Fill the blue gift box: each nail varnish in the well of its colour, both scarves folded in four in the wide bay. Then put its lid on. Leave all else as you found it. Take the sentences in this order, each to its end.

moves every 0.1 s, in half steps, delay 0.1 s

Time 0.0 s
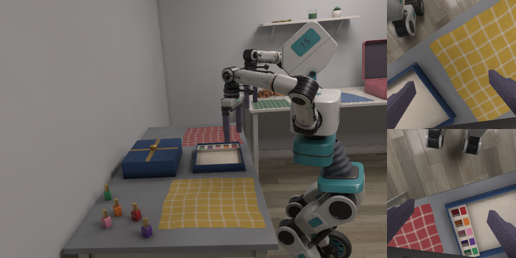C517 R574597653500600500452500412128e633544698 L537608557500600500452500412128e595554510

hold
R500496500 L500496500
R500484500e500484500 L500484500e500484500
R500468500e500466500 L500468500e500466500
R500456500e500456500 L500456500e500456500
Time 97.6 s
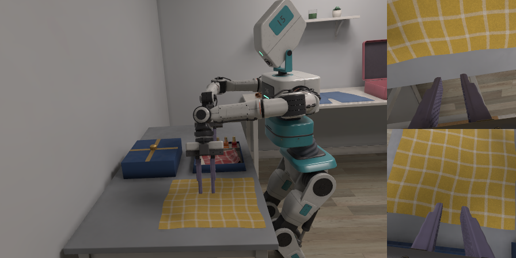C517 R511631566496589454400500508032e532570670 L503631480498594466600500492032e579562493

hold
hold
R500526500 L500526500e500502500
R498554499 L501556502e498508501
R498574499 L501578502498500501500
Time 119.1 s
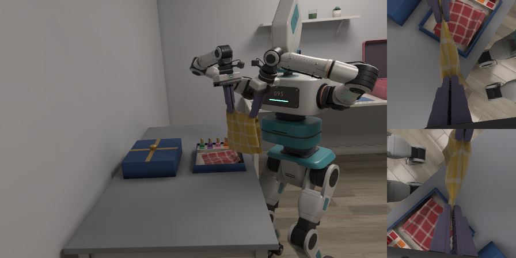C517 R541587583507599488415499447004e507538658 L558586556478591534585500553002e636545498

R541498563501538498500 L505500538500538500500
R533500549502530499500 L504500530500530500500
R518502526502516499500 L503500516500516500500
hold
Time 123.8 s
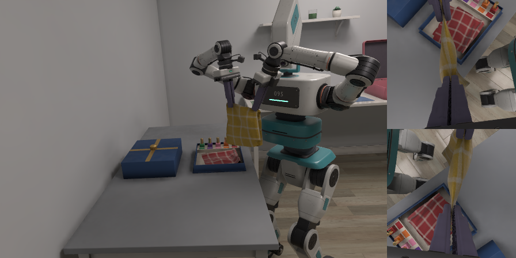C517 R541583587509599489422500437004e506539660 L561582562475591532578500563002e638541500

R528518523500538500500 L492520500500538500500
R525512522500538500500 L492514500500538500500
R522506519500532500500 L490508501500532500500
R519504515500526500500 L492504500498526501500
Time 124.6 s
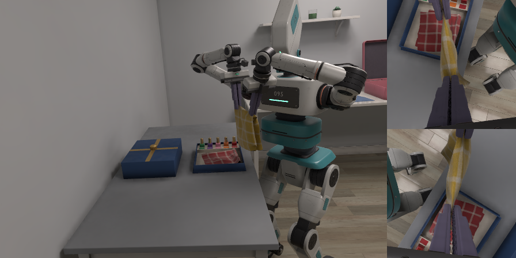C517 R548587593504599487406499466004e508537666 L559586562486591538594500534002e630546500

hold
hold
hold
B499500495
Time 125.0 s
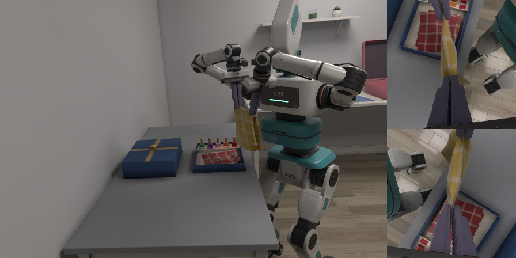C517 R548586593504599487406500466004e508537666 L559586562486591538594500534002e630546500

B497500483
L500500500500502500500 B493500467
R499500502500502500500 L499498502 B490500453
B488501441
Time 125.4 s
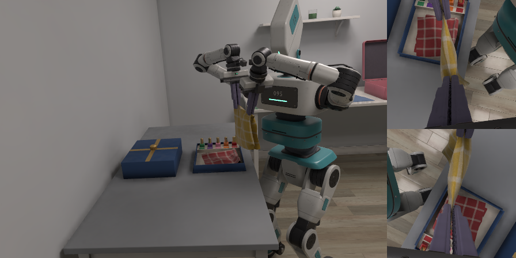C517 R548587602503599486403500475004e515537678 L556586570490591540597500525002e621547502

R501498502 L501500502 B486501434
B486501431
B486501432
B487501437
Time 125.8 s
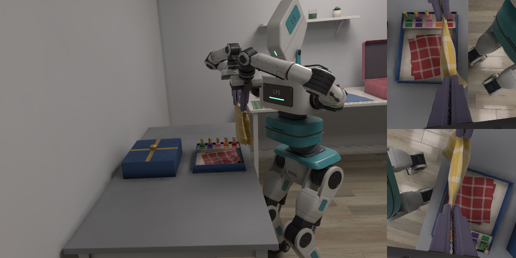C517 R551586622500599486400500496004e534537702 L552586589498591540600500504002e601546508

R500500500 B489501447
B492500461
B496500477
L499500498
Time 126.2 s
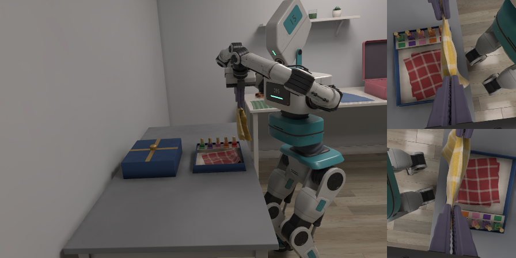C517 R554586633498599486400500508004e547537715 L552586600503591540600500492002e591546514

R499500496 L499500496
hold
hold
hold
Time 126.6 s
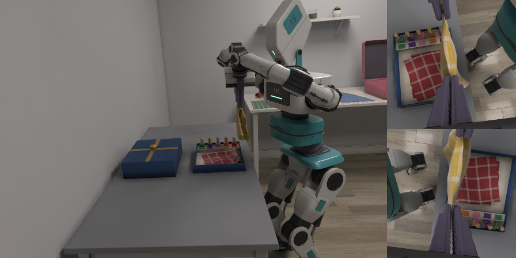C517 R554586633498599486400500508004e547536715 L551586600503591541600500492002e591547514

hold
hold
hold
hold
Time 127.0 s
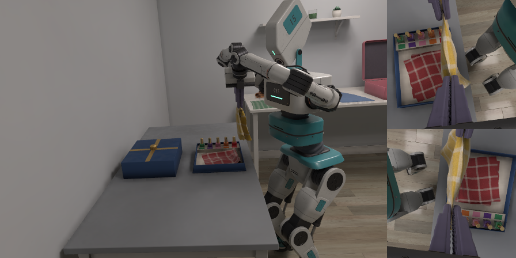C517 R554586633498599486400500508004e547536715 L551586600503591540600500492002e591547514

hold
hold
hold
hold
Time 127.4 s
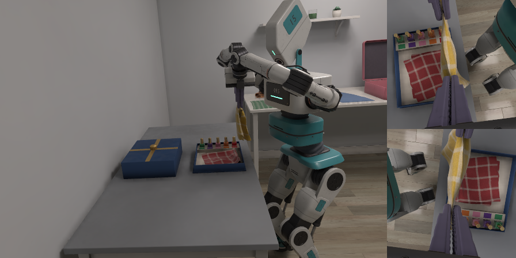C517 R554586633498599486400500508004e547536715 L551586600503591540600500492002e591547514

R500524500 L502524499
R501548498500498500500 L501548498
R499562496 L501562496500498500500
R497566497 L501564496
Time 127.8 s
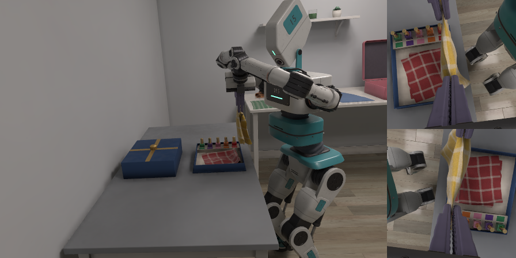C517 R554597632499599486400500507004e545540715 L552596599503591540600500493002e591551512

R496566499500498500500 L498566499500498500500
R489564499e489524505 L489566499
R477562500e490526507 L477562500
R465560502e489528505 L465560502
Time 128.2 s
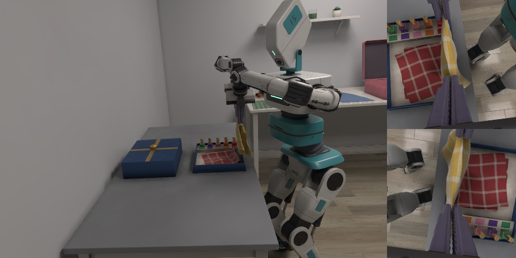C517 R551609632499599486400500507004e543545716 L549608599503591540600500493002e589558510

R459558503 L457558502
R456556504 L455556503
R453554503 L453554503
R449550504 L451552504e477520521
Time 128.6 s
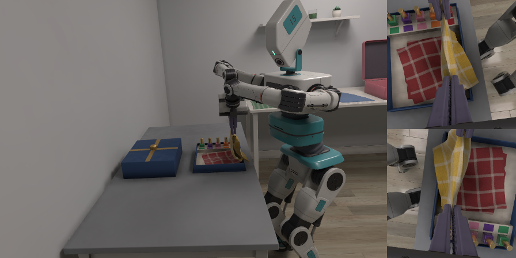C517 R542622633499599486400500507004e540552717 L540621600503591540600499493002e584564514

R447548505 L449548504
R447548505 L447548503
R447546503 L447548503
R445546503 L447546503
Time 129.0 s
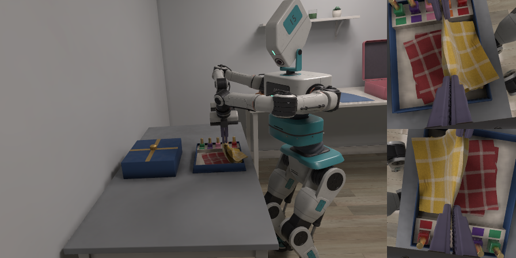C517 R530632633499599486400500507004e538559717 L528632600503591541600499493002e579569519

R447546503 L447546503
R447546505e492518494 L445546505
R447546505e491518492 L447548505
R447546505e490520488 L447548503
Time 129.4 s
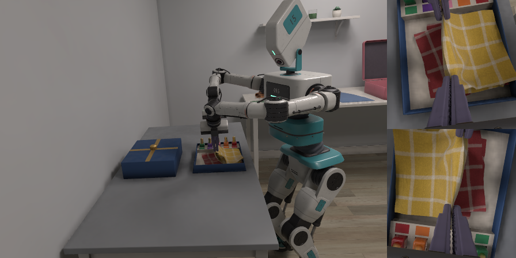C517 R519642634499599487400500507004e536563715 L517642601504591541600499493002e573575527

R447546503e490522486 L447546503
R451544504e493518490 L451542504
R461538503 L461536503
R470528503 L470530503
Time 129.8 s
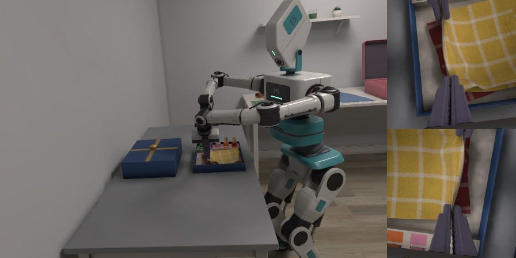C517 R508652635499599486400500506004e534568713 L507651602503591541600499493002e569582537

R475524501 L475526501
R480524502 L480524502
R488514501 L488514501
hold
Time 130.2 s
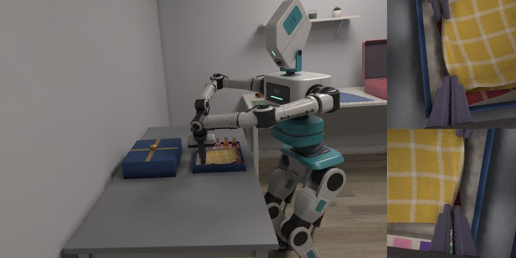C517 R504657635499599486400500507004e533570711 L502656602503591541600500493002e567585542

R500500500 L499500498
hold
R500500500
hold
R500498500500500500514 L500500500500500500516
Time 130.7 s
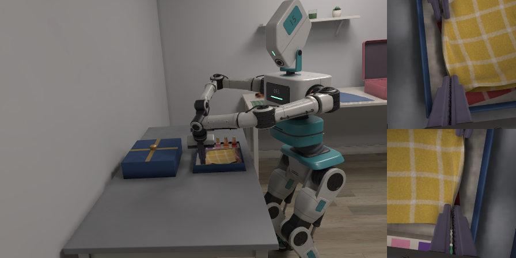C517 R504657635499599486400500507004e533570711 L502656602503591541600500493002e567585542

L500498500
R500498500
R500496500 L500496500
L500496500
R500496500 L500496500
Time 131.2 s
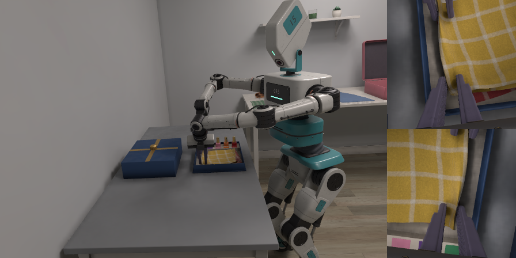C517 R504656635499599486400500507018e533570711 L502655602503591541600500494018e567584542

R500482500 L500482500
R500456500 L500456500
R498432499 L502432499
R496412499 L503414497
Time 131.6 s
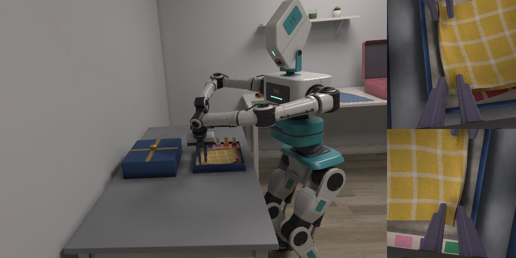C517 R504650635499599486400500507018e534567712 L502649602503591541600500493018e567580541

R482414497496510501540 L510408483502500499540
R462430490491528505540e507468502 L521414457506500500540
R437452485486548508540e504478501 L534430430512500499540
R415470479480564510540 L547448410516500497540
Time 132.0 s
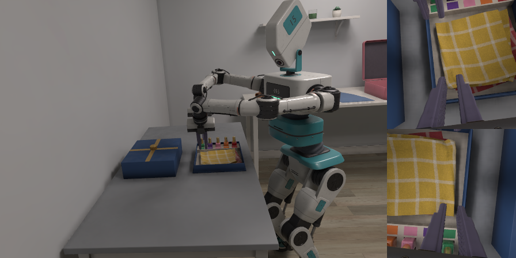C517 R498633634494598482402498521018e536560713 L505630596502590543600501494021e572572530

R396484478477574513540 L550462400518500497528
R385488475475576514500 L552468400516500497500e562500413
R383488476476576517500 L545472412514500498500
R387490483481576522500 L533478434510502497500
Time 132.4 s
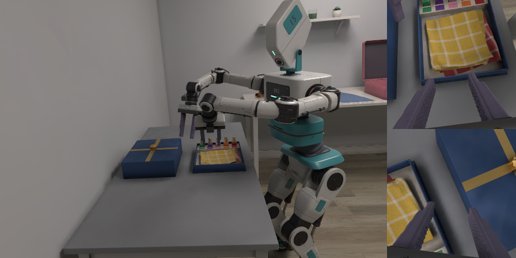C517 R475629628473593474428498569060e533561708 L516621575502584554600501494060e586572510

R394492487489576526500 L520488461508502498500
R399490490492576529500 L508494485
R404488492494576529500
R407488494494574529500e483498390
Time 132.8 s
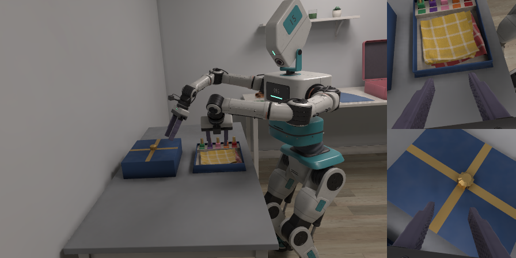C517 R453626626446583490477497597060e529560692 L520619567503582558600501494060e589573507

R419490494497562526500e489508391
R443492496499546519500
R466498499499528513500
R485498500
